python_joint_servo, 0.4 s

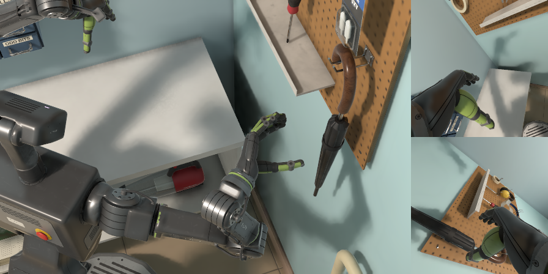R joints 54 72 50 114 70 -107 -77, 242 -572 1407, 68 -73 -4, 73 67 12, 88, tips 15 -5 124, 21 98 126, 4 99 125, -12 99 122, -28 99 105. L joints 157 4 -95 61 118 -102 59, 359 -32 1428, 0 0 -100, -100 0 0, 96, tips 15 12 123, 21 -106 124, 4 -106 125, -13 -107 122, -28 -104 102. Torso joints 421. Camera -501 -764 2549, 50 27 -83, 41 -91 -5
right.servo_j([0.938, 1.253, 0.881, 1.982, 1.227, -1.859, -1.348])
right.gripper.move(0.088)
right.move_thumb(0.015, -0.005, 0.124)
right.move_index(0.021, 0.098, 0.126)
right.move_middle(0.004, 0.099, 0.125)
right.move_ring(-0.012, 0.099, 0.122)
right.move_little(-0.028, 0.099, 0.105)
left.servo_j([2.741, 0.070, -1.661, 1.071, 2.060, -1.772, 1.028])
left.gripper.move(0.096)
left.move_thumb(0.015, 0.012, 0.123)
left.move_index(0.021, -0.106, 0.124)
left.move_middle(0.004, -0.106, 0.125)
left.move_ring(-0.013, -0.107, 0.122)
left.move_little(-0.028, -0.104, 0.102)
torso.move(0.421)

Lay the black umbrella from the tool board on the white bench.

right.servo_j([0.886, 1.145, 0.903, 1.919, 1.131, -1.794, -1.497])
right.gripper.move(0.073)
right.move_thumb(0.015, 0.004, 0.124)
right.move_index(0.021, 0.091, 0.126)
right.move_middle(0.004, 0.090, 0.125)
right.move_ring(-0.012, 0.090, 0.122)
right.move_little(-0.028, 0.094, 0.108)
